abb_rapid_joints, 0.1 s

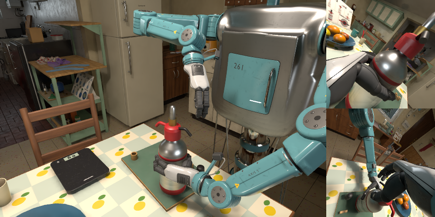R joints 102 31 -99 127 62 -56 52, 371 0 308, 0 -1 -100, 58 81 0, 47, tips 15 16 124, 23 78 125, 6 78 125. L joints 62 17 -113 54 29 47 119, 446 -40 133, -48 -86 -17, -87 49 0, 88, tips 15 6 124, 22 -98 125, 4 -97 127. Torso joints 366. Base. Camera 814 421 594, -53 -73 -42, -80 59 -2
T_ROB_R: MoveAbsJ [101.6,30.6,-99.5,127.2,62.2,-56.2,52.4], vmax, fine, tool0;
T_ROB_R: g_MoveTo 47.5;
T_ROB_R: Set_thumb [14.5,15.8,124.1];
T_ROB_R: Set_index [23.5,78.1,125.1];
T_ROB_R: Set_middle [6.1,78.5,124.7];
T_ROB_L: MoveAbsJ [62.3,17.5,-113.0,53.7,28.9,46.6,118.8], vmax, fine, tool0;
T_ROB_L: g_MoveTo 88.3;
T_ROB_L: Set_thumb [15.2,6.0,123.6];
T_ROB_L: Set_index [21.7,-98.0,125.1];
T_ROB_L: Set_middle [4.4,-96.6,126.9];
Set_torso [365.9];
Set_base [0.0,0.0,0.0];

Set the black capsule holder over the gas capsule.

T_ROB_R: MoveAbsJ [94.6,29.8,-105.3,125.5,52.3,-50.0,50.0], vmax, fine, tool0;
T_ROB_R: g_MoveTo 47.8;
T_ROB_R: Set_thumb [14.7,15.5,124.1];
T_ROB_R: Set_index [23.4,78.2,125.0];
T_ROB_R: Set_middle [6.1,78.5,124.6];
T_ROB_L: MoveAbsJ [62.5,17.8,-113.0,54.3,28.9,46.4,118.6], vmax, fine, tool0;
T_ROB_L: g_MoveTo 73.5;
T_ROB_L: Set_thumb [15.3,-28.0,124.6];
T_ROB_L: Set_index [21.2,-72.1,127.1];
T_ROB_L: Set_middle [3.6,-82.1,126.3];
Set_torso [365.0];
Set_base [-0.2,0.0,0.0];
